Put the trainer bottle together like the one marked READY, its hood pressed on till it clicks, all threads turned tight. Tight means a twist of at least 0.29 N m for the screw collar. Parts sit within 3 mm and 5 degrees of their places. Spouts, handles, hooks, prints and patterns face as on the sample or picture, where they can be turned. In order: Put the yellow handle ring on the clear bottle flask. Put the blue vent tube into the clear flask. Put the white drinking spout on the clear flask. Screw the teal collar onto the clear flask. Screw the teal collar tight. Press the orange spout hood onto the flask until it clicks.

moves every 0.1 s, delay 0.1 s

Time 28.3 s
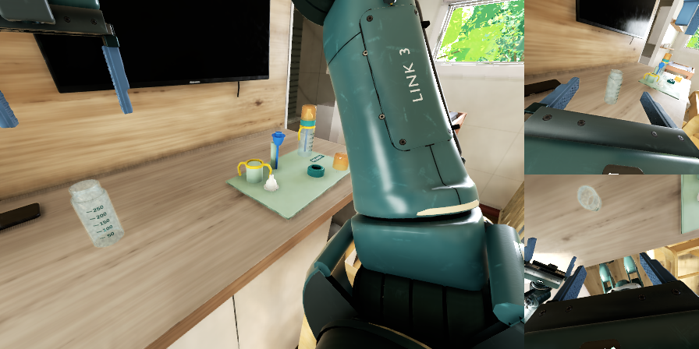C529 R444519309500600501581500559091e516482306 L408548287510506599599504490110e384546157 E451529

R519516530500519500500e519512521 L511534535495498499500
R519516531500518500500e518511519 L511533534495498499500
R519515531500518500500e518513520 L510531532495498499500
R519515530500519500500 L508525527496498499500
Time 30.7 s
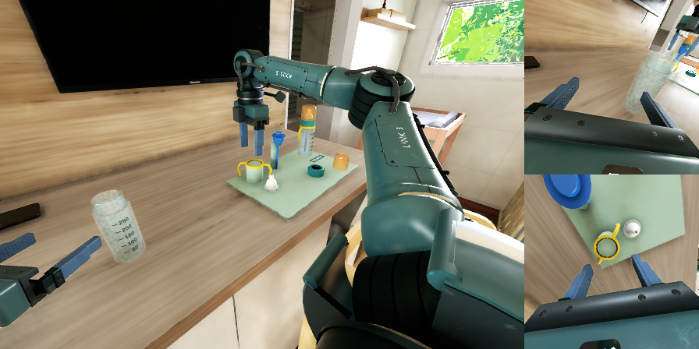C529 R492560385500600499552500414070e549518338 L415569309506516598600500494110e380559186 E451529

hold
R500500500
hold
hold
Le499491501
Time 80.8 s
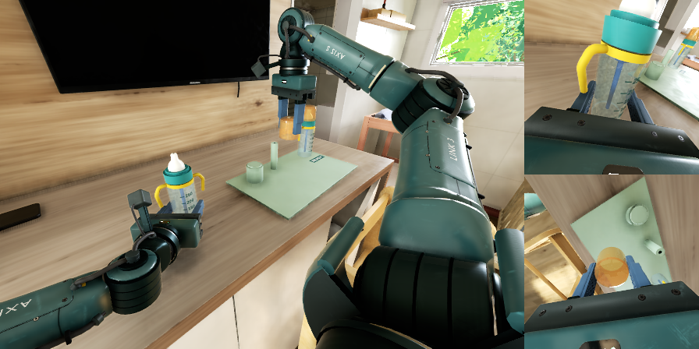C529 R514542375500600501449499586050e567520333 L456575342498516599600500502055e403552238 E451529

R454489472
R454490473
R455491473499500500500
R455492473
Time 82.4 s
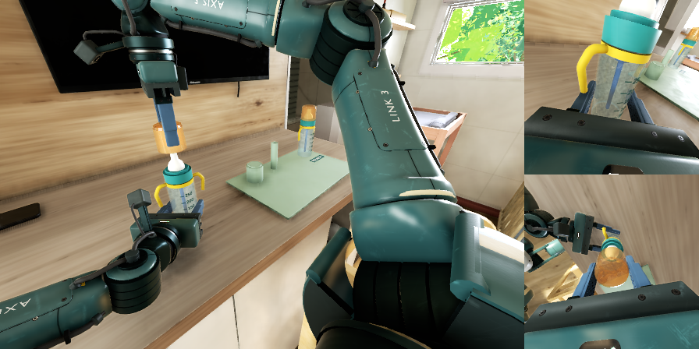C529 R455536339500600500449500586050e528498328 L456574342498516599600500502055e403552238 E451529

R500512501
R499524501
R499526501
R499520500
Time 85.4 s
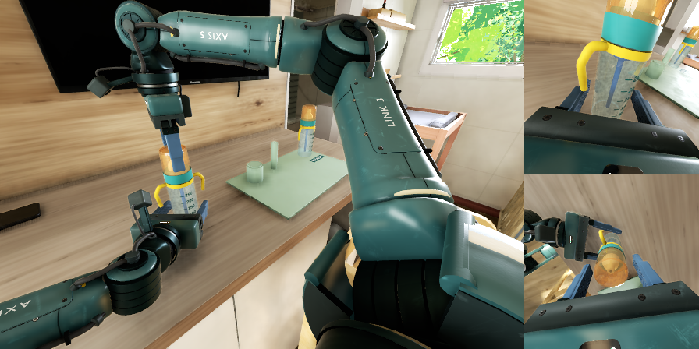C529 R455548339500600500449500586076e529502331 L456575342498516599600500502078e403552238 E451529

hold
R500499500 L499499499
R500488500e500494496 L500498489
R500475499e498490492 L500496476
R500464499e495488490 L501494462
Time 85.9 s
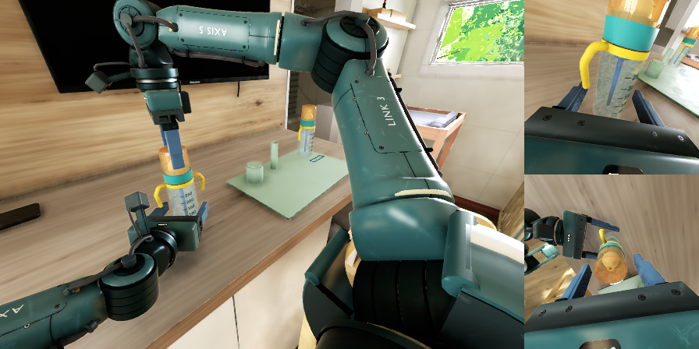C529 R455545339500600500449500586076e529501330 L456575339498516599600500502079e402552237 E451529

R500459500e493488489 L501493456
R500461500e492488489 L501493459
R500469499e493491491 L501495468
R500483500e495495494 L500497482
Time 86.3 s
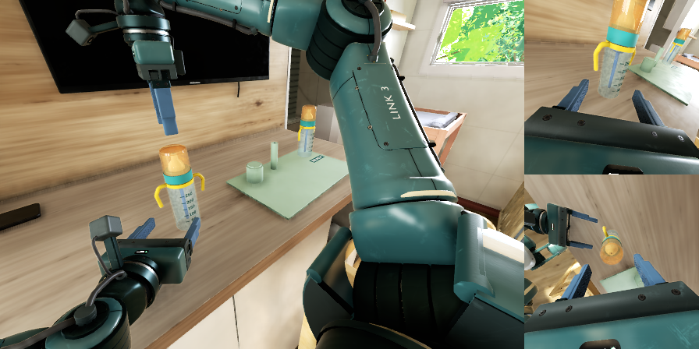C529 R455527339500600500449500586076e525495325 L456572320498516599600500502079e394550228 E451529

L500499494
hold
hold
hold
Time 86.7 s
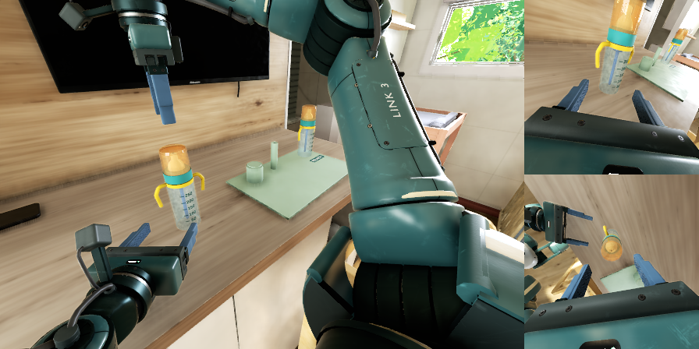C529 R455526339501600500449500586076e524495324 L456571319498516599600500502079e393549227 E451529

R500500500
hold
hold
hold
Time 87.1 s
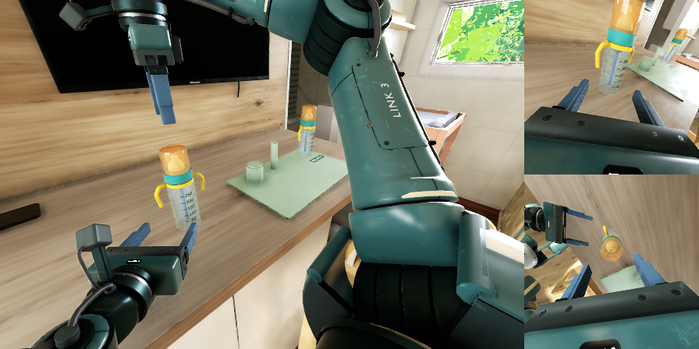C529 R455526339501600500449500586076e524495324 L456571319498516599600500502079e393549227 E451529

hold
hold
hold
hold
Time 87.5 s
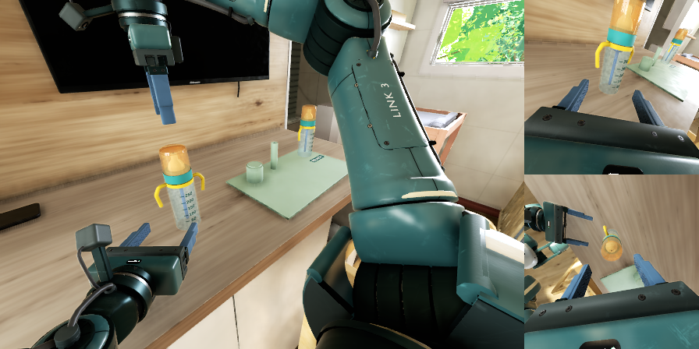C529 R455526339500600500449500586076e524495324 L456571319498516599600500502079e393549227 E451529

done
